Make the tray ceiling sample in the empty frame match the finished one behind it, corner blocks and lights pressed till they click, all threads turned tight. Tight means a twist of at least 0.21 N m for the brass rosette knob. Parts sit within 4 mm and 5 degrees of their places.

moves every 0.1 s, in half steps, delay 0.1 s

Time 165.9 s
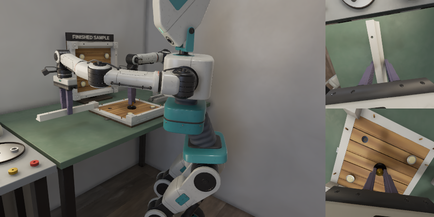C518 R458606597500600500540500592026e508537653 L390598519500600500422500563037e443540467

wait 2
R500502500
R500502498500508500500
R498502498500544500500
R498502498500582500500e500492500
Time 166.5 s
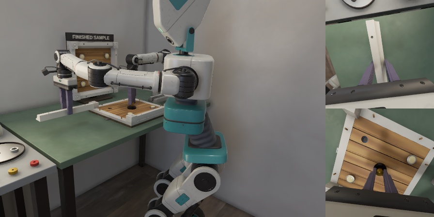C518 R458606597500600500546500589026e508537653 L390599519500600500422500563037e443540467

R500502498500600500500
R500502498500604500500
R500502498500604500500
R500502498500604500500
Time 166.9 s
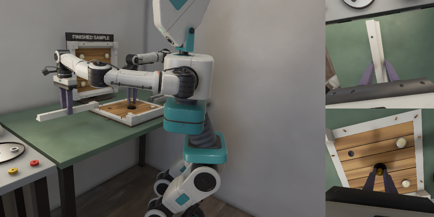C518 R458606597500600500594500534026e508537653 L390598519500600500422500563037e443540467

R500502498500604500500e500496500
R500502498500604500500
R500502498500604500500
R500502498500604500500e498494498
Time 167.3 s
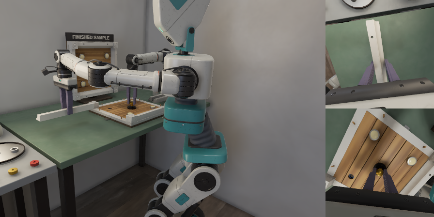C518 R458606597500600500591500458026e508536653 L390598519500600500422500563037e443540467

R500502498500604500500
R500502498500604500500
R500502498500604500500
R500502498500604500500e500496500
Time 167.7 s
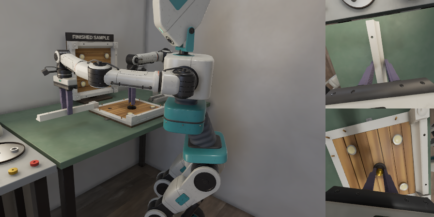C518 R458606597500600500534500406026e508536653 L390598519500600500422500563037e443540467

R500502498500604500500
R500502498500604500500
R500502498500604500500
R500502498500602500500e498494498
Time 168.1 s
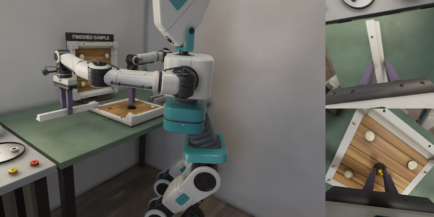C518 R458606597500600500457500410026e508535653 L390598519500600500422500563037e443540467

R500502498500602500500
R500502498500604500500
R500502498500604500500
R500502498500604500500e500494500
